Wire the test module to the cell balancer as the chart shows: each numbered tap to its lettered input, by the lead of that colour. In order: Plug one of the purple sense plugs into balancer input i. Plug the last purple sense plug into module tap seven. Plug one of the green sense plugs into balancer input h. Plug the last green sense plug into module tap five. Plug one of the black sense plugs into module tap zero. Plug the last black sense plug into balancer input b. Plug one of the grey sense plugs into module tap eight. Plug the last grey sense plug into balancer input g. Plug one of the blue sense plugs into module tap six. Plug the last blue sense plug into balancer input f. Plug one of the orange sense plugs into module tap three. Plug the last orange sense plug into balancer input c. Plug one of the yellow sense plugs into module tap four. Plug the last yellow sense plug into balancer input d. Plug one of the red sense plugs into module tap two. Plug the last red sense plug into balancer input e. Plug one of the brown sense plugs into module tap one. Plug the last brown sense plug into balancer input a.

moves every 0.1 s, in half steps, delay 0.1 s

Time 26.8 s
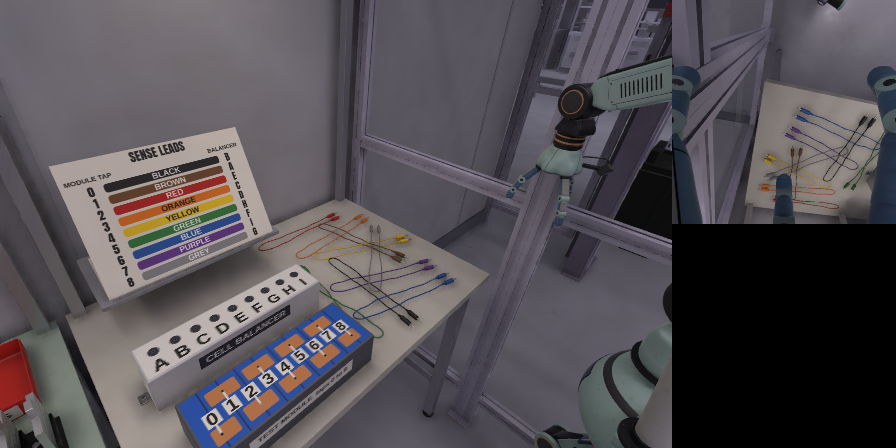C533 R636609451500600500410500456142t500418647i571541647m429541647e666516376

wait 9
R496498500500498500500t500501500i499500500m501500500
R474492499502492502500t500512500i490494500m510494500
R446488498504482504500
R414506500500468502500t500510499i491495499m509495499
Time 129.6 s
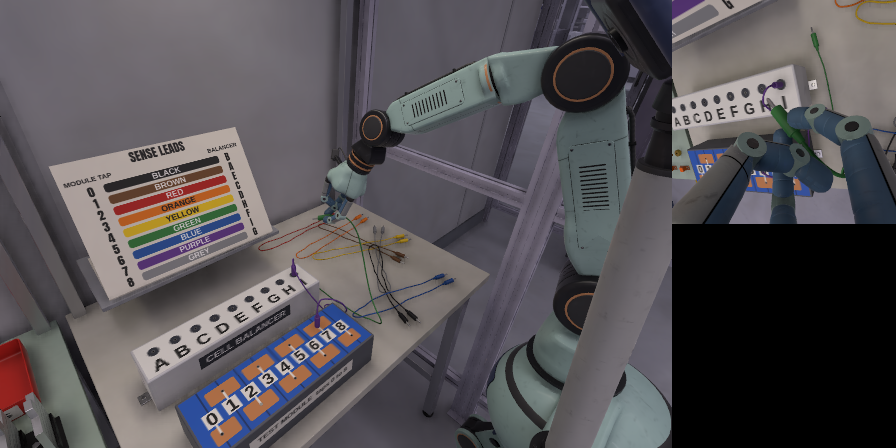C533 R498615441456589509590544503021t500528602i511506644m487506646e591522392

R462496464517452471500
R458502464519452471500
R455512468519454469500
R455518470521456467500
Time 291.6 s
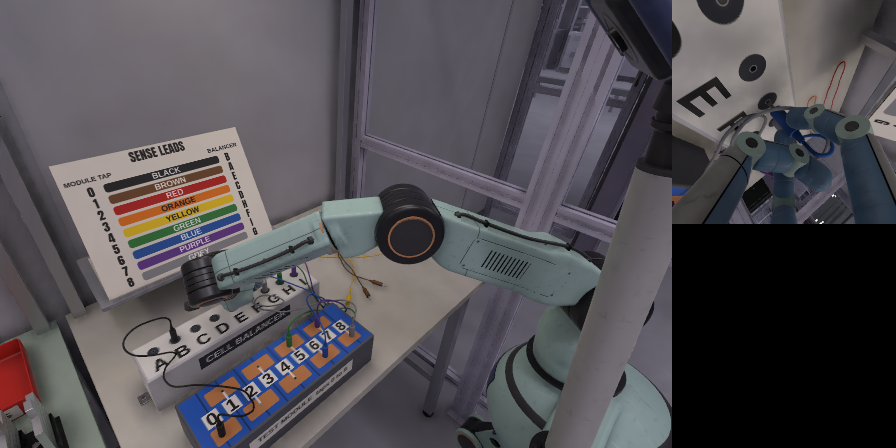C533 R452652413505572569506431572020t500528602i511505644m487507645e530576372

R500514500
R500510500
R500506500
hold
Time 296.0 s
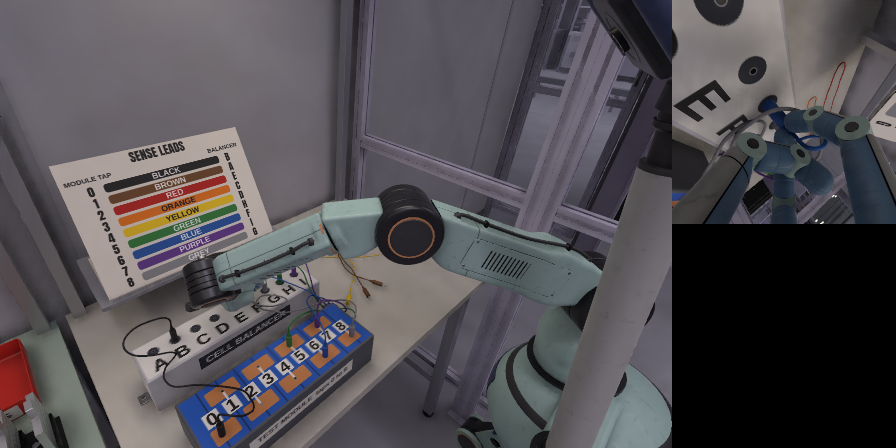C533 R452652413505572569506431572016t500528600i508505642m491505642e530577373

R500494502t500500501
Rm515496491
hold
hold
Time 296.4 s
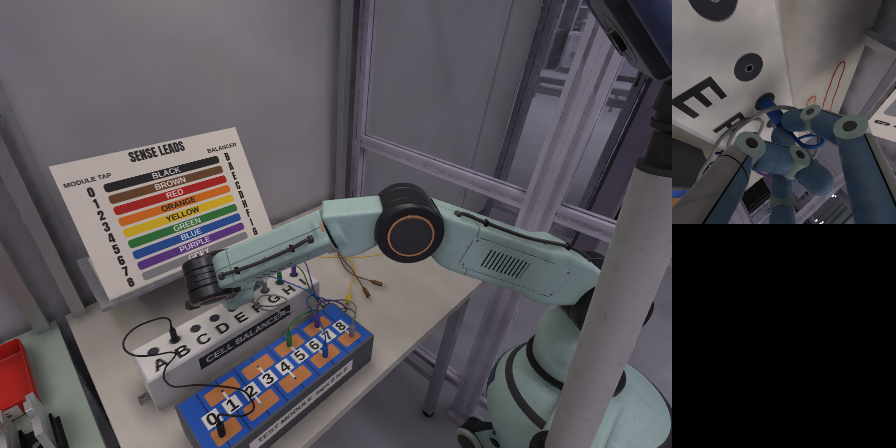C533 R452652414505573569506431572015t500528600i508502641m491502641e530576373

Rt500500502i507504499m493504499
hold
Rt500500499i507504499m493504499
Ri510506502m490506502
Ri505504504m495504504
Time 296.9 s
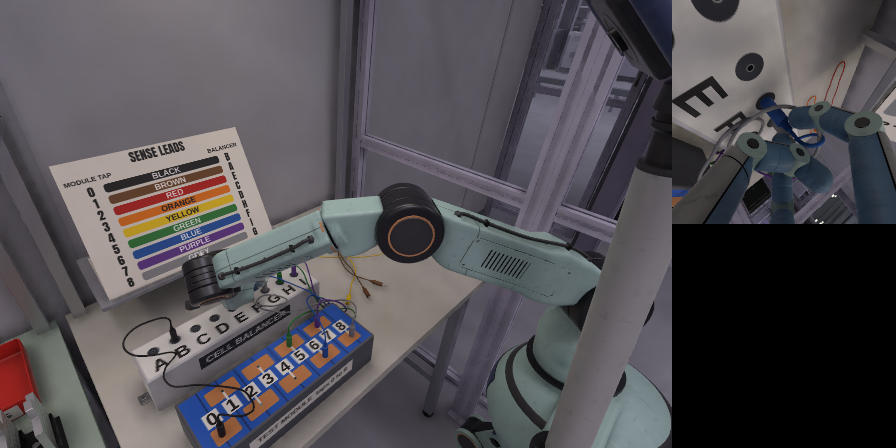C533 R452651414505572569506431572024t500528601i515506640m485506640e530576373

Ri500502503m501501503
Ri496500502m505499502
Rt500500501i497500502m503500502
Rt500500502i500501503m501501503
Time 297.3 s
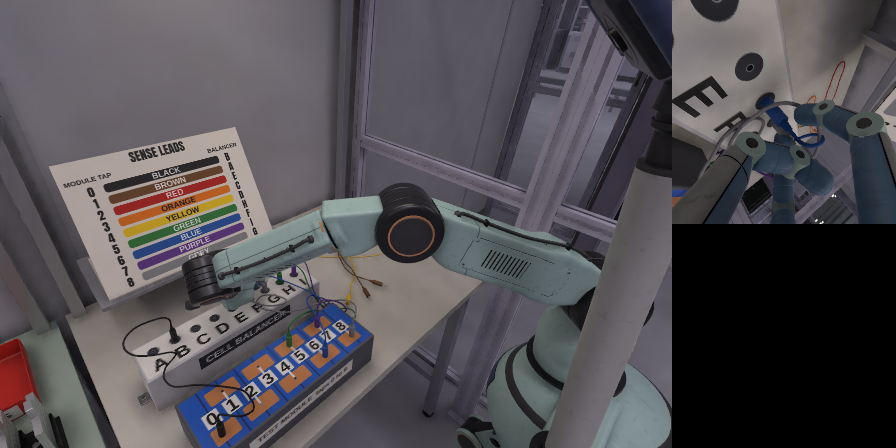C533 R452651414505572569506431572027t500528600i516509644m484509644e530576373

hold
Rt500500502
hold
R502496500
R504470498498500502500
R510440502496502504500
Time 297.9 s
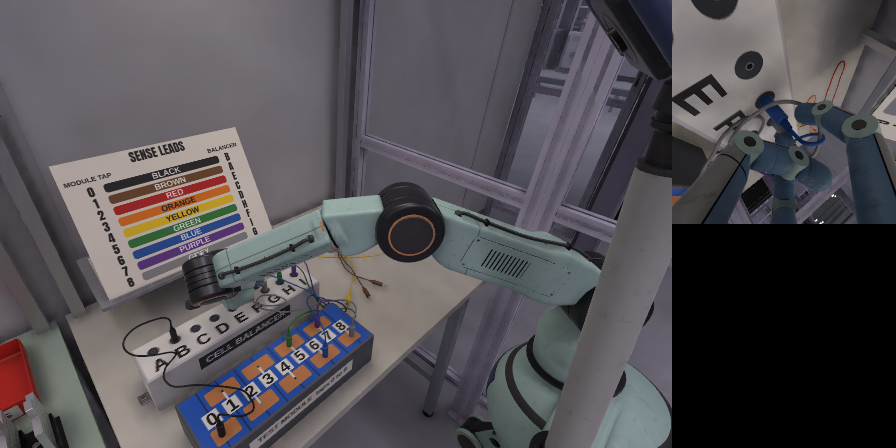C533 R453651414505573569506431572029t500528602i517509646m484510647e530576373

R529426533490512506500
R549432568484524509500
R558452596480532509500
R561478607478536507500
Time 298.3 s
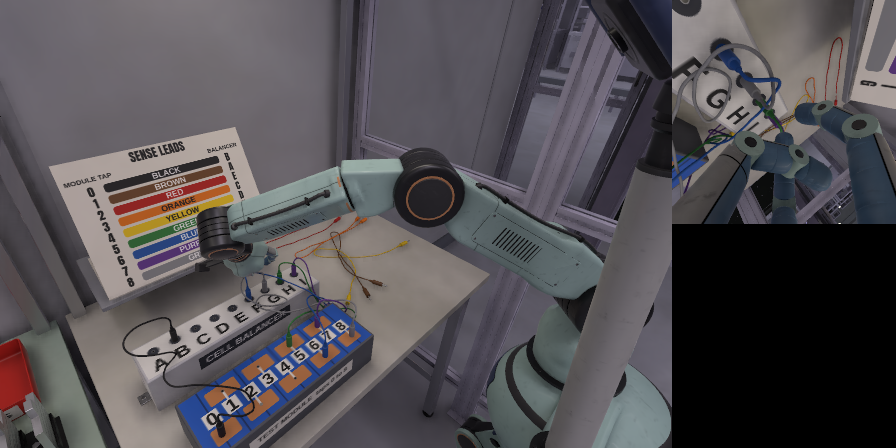C533 R460636423508579561519438576029t500528603i517510646m484510647e537563378

R561496611476538509500
R561506611476540511500
R563512611476542511500
R561518611477542513500
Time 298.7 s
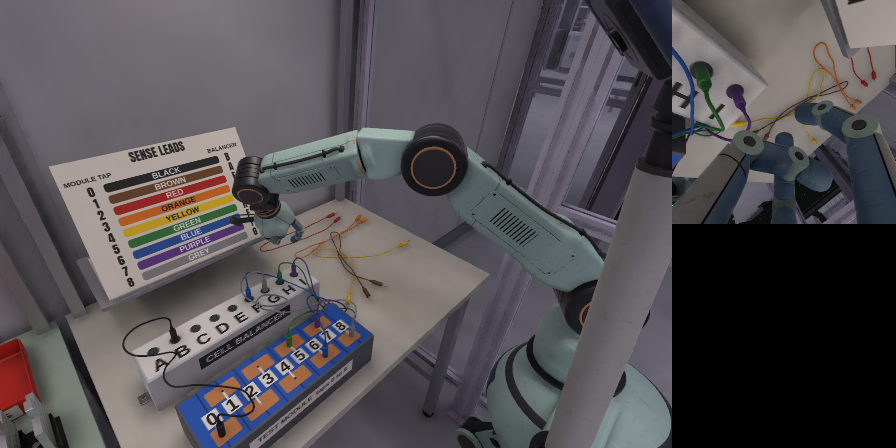C533 R474636446517589543545454576029t500528602i517510646m484510647e543558394

R561524613477544515500
R559528612479542517500
R559532610481540519500
R561538609481540519500
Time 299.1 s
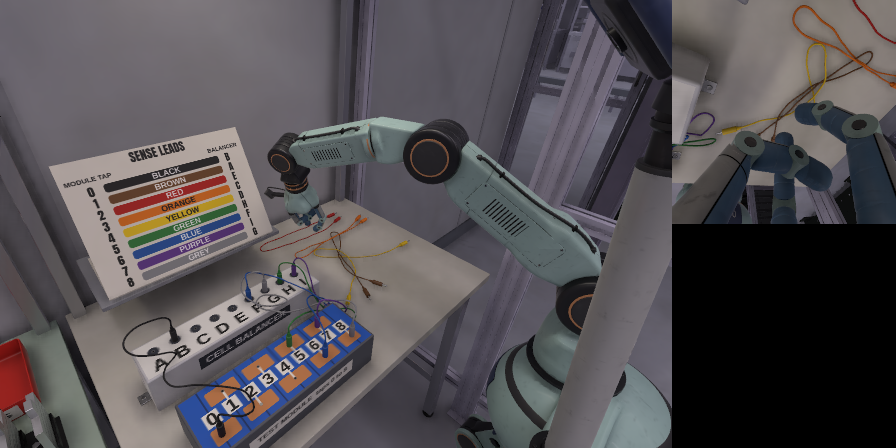C533 R488642470516596521573474563029t500528603i517510646m484510647e549561411

R559542608483540519500
R557548606485538519500
R554556600489534517500
R552562594491530514500
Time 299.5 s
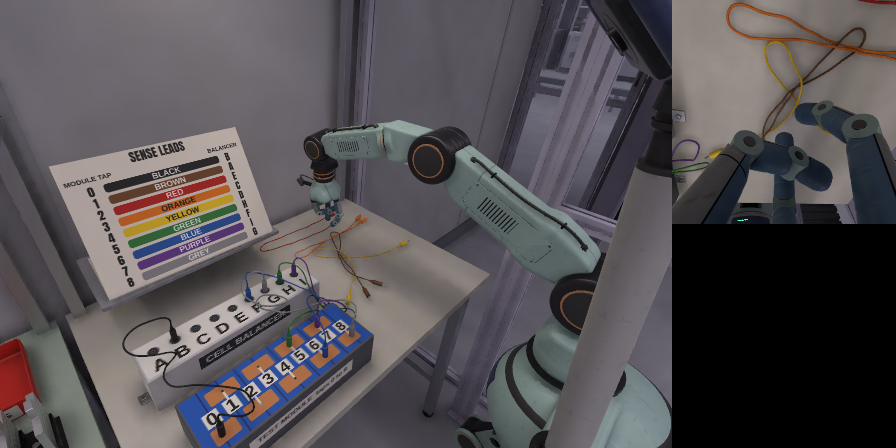C533 R500652493507600505591492541029t500528603i517510646m484510647e556570428

R539562570492520510500
R524556543496512506500
R509534518
hold
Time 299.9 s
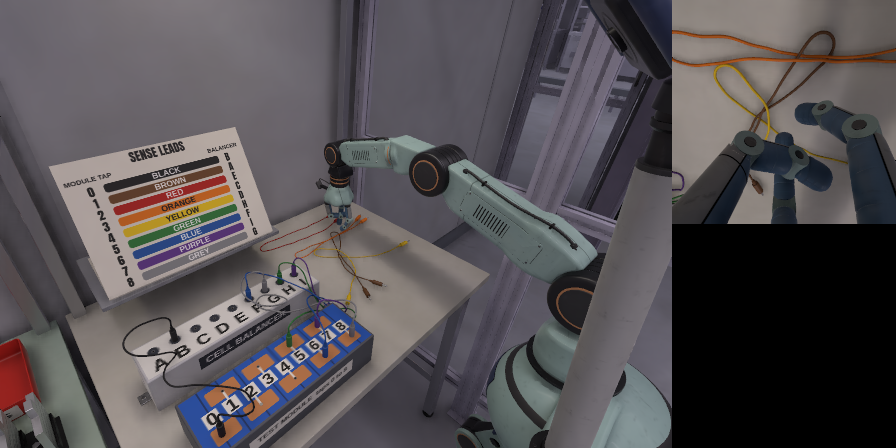C533 R508664506501600499596500528029t500528602i517510646m484510647e560583439

R500500500
hold
Rt500490512i496498491m503498491
R498506500t500463528i496498486m503498486
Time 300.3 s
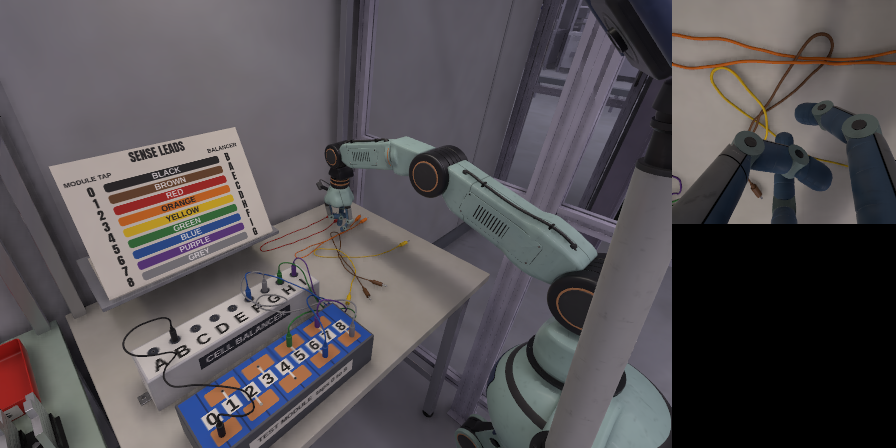C533 R508664506500600500596500528028t500528603i517509646m484510646e561584440

R498514500t500459528
R498522502t500470517m500500494
R496524504500500502500t500487505
R496526504t500496501
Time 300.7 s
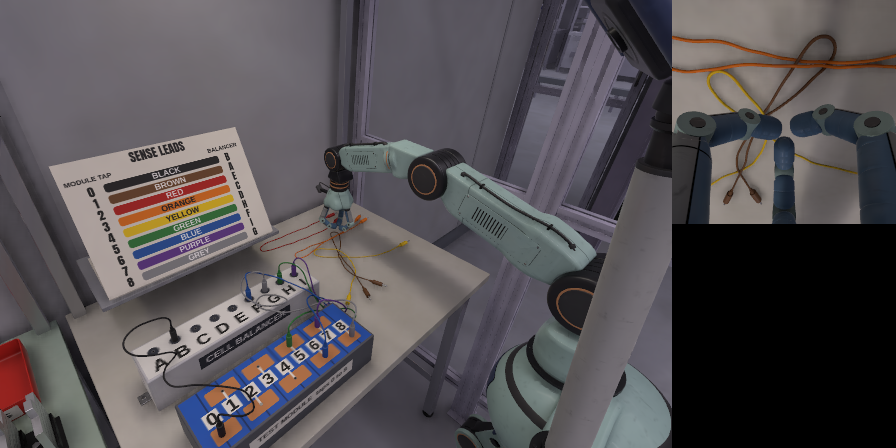C533 R507668506500600500596500528012t500488632i513507633m487508633e560586440

R496526502
R496526502
R496526502
R498522502
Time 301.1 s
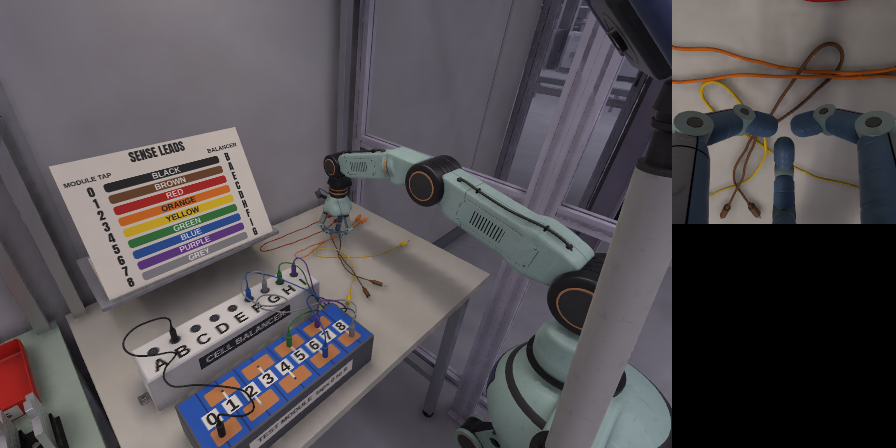C533 R507674507500600500596500528014t500485633i513507633m487508633e560591441

R498516502
R498508502
hold
hold
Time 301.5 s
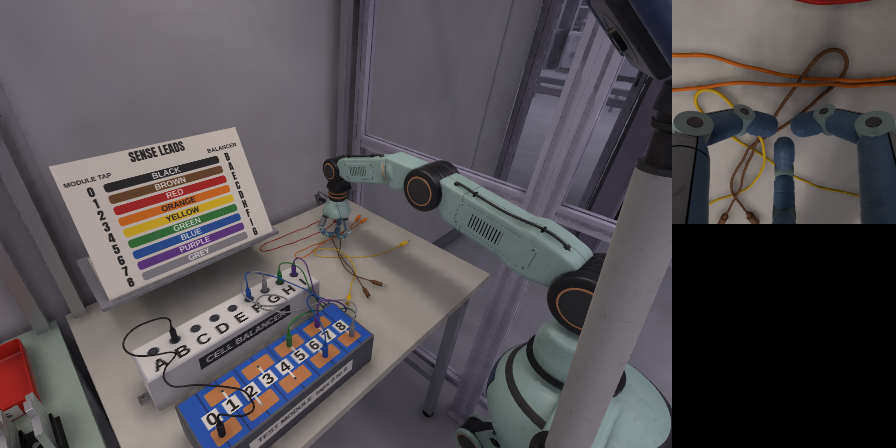C533 R506676507500600500596500528014t500485633i513507633m487508633e559594441

R500518502
R498534506
R498544506
R498538504
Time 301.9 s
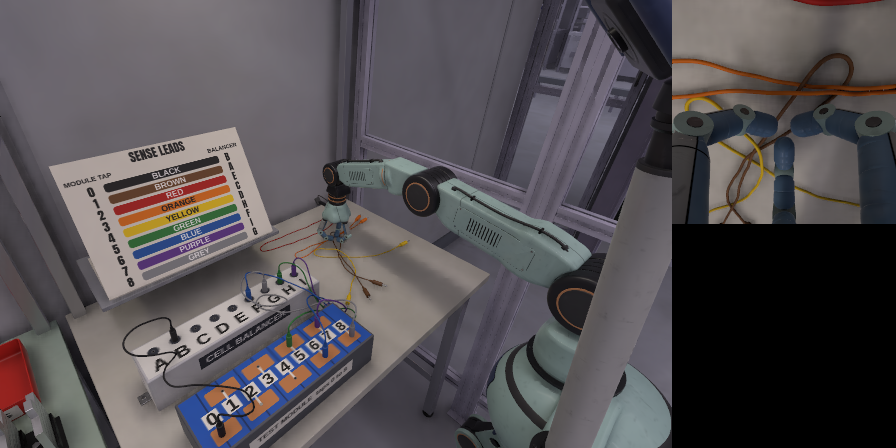C533 R506681508500600500596500528014t500485633i513507633m487508633e559598442

R500524502
R500508500
hold
hold
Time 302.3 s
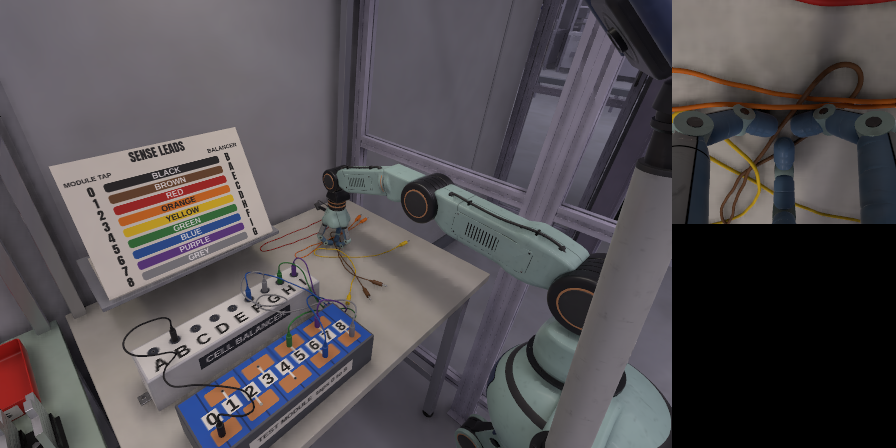C533 R506685508500600500596500528014t500485633i513507632m487508633e559603442

Rt500505500i496498500m504497500
hold
Rt500505500i496498500m504497500
Rt500505500i496497500m505497500
Rt500505500i495497500
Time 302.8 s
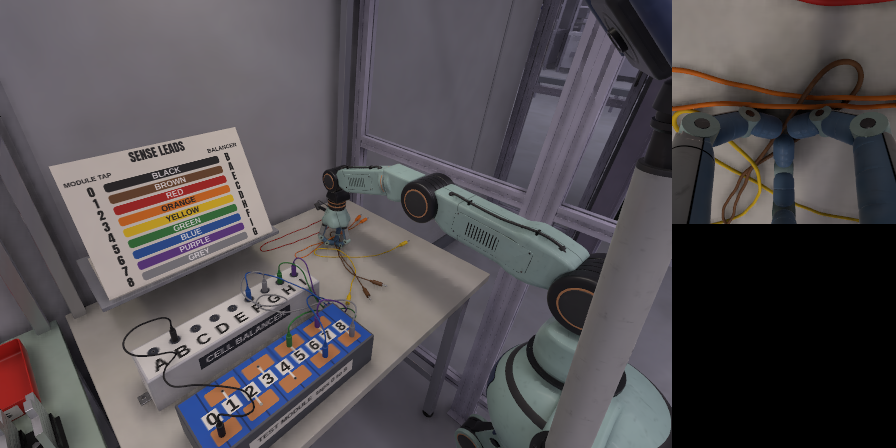C533 R506685508500600500596500528006t500490633i510506633m490506633e559602442

Rt500506499m505497499
Ri498499498m501499498
Rt500505497i495497496m506497496
Rt500506495i492495494m509495494
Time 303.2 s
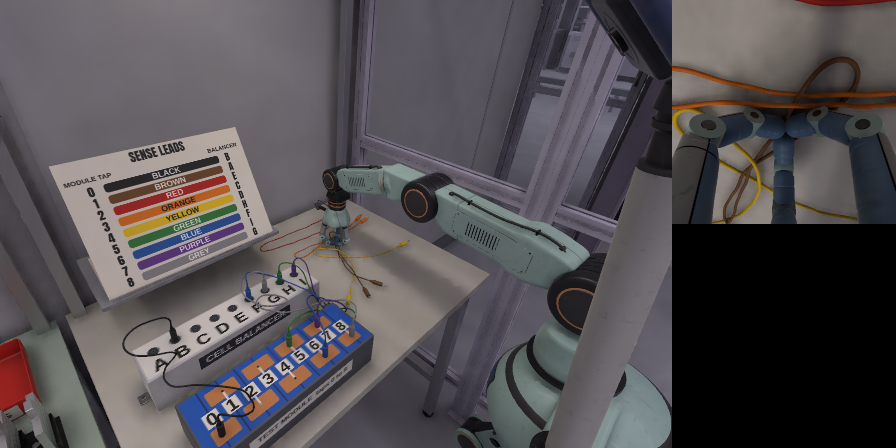C533 R506685508500600500596500528003t500492635i509505635m491505635e559602442

Rt500507494i490493492m511493492
hold
Rt500507495m510494493
hold
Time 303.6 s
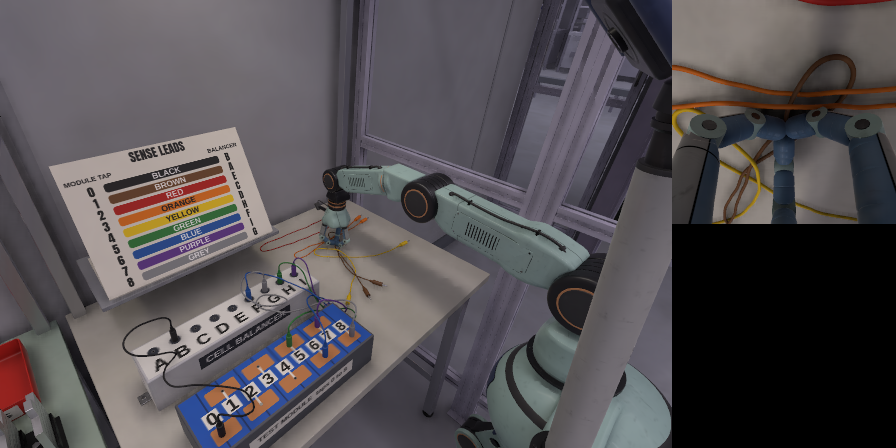C533 R506685508500600500596500528001t500493634i508505634m492505634e559602442

hold
R500496500
R500488500
R500480500
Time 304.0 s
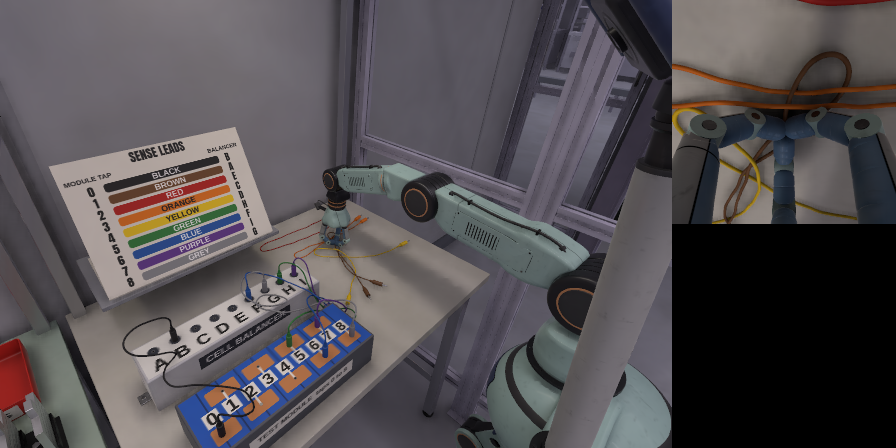C533 R506685508500600500596500528001t500493634i508505634m492505634e559602442

R500472500
R502448500502502502500
R502422500
R506398496504500504500
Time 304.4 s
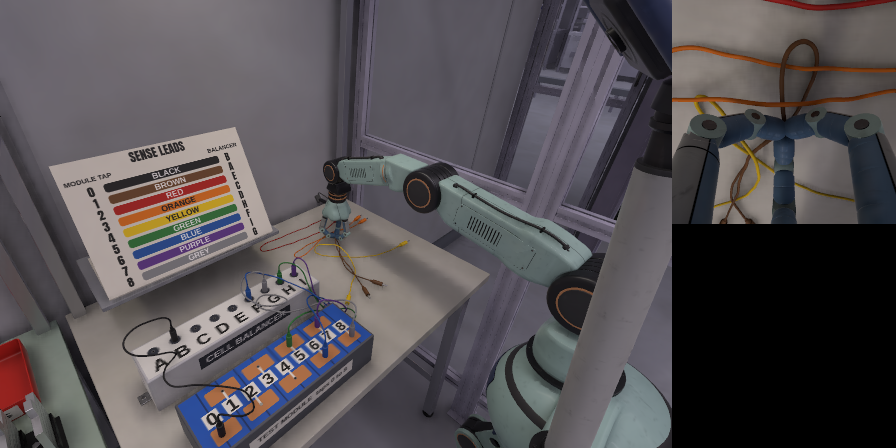C533 R506675508499600501596501528000t500494634i508504634m492505634e559595442

R508388494506500504500i491495493
R512374493506500504500
R516368491506502506500
R520368489508502506500
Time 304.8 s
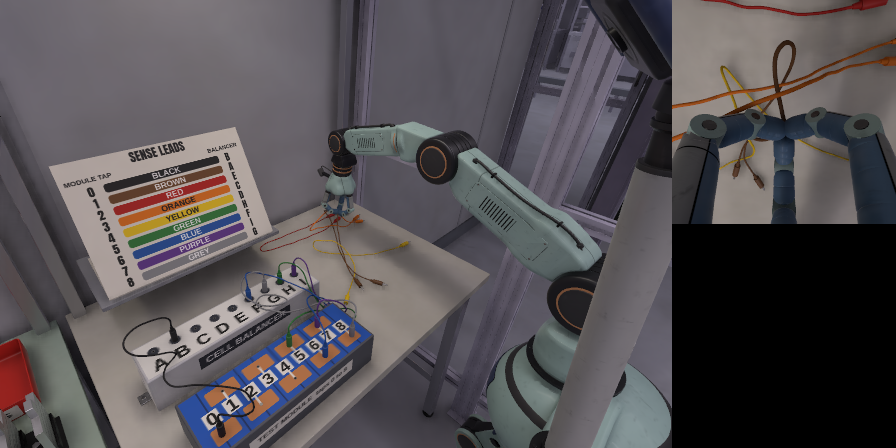C533 R508650507495600506596503528000t500494634i508504634m492505634e563575437

R523364487508502506500
R525366487508502508500
R527366487510502508500
R531368485512502507500
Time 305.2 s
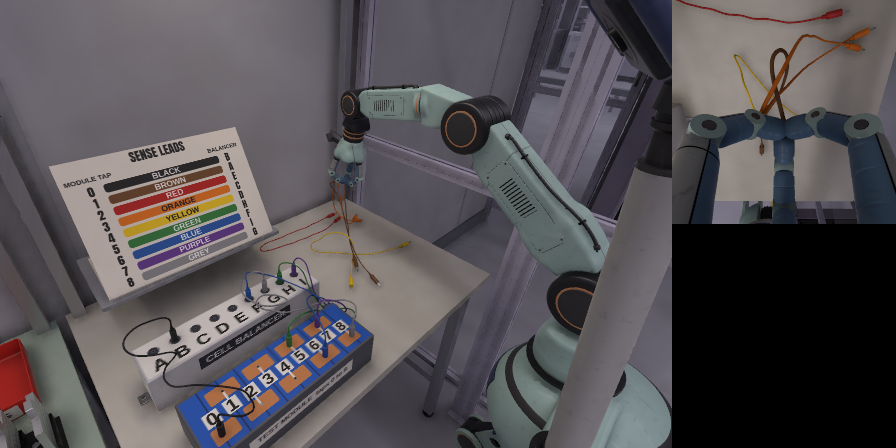C533 R513621505490599513596506526000t500494634i507504633m492505634e571554429

R531368483512502509500
R531370481513502511500
R533370481515502511500
R533368481517504511500
